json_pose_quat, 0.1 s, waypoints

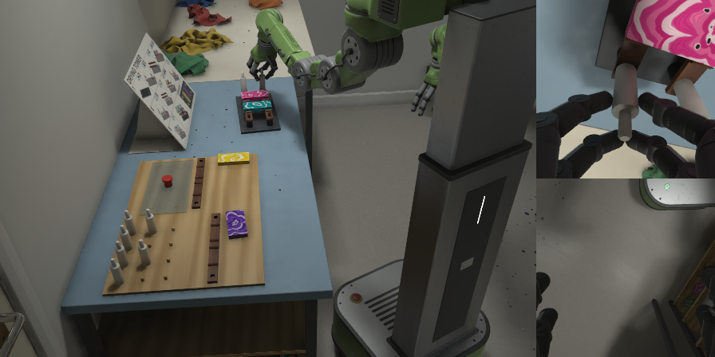R 338 -311 22, 0 0 -100, 0 100 0, 126, tips 18 -74 147, 18 74 147, -18 74 147, -18 -74 147. L 766 167 103, 41 -1 -91, 7 100 1, 21, tips 18 18 147, 18 -19 146, -18 -8 142, -18 8 142. Base. Camera -830 936 887, 73 -35 -58, -47 -88 -5
{"right": {"position": [0.338, -0.311, 0.022], "rotation": [0.001, 0.000, -1.000, -0.001], "gripper": 0.126, "thumb": [0.018, -0.074, 0.147], "index": [0.018, 0.074, 0.147], "middle": [-0.018, 0.074, 0.147], "ring": [-0.018, -0.074, 0.147]}, "left": {"position": [0.766, 0.167, 0.103], "rotation": [0.208, 0.034, 0.978, 0.000], "gripper": 0.021, "thumb": [0.018, 0.018, 0.147], "index": [0.018, -0.019, 0.146], "middle": [-0.018, -0.008, 0.142], "ring": [-0.018, 0.008, 0.142]}, "base": [0.000, 0.000, 0.000]}

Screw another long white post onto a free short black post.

{"right": {"rotation": [0.000, 0.000, -1.000, 0.000]}, "left": {"position": [0.757, 0.172, 0.140], "rotation": [0.205, 0.036, 0.978, -0.006], "gripper": 0.036, "thumb": [0.018, 0.026, 0.147], "index": [0.018, -0.027, 0.146], "middle": [-0.018, -0.022, 0.145], "ring": [-0.018, 0.022, 0.145]}}
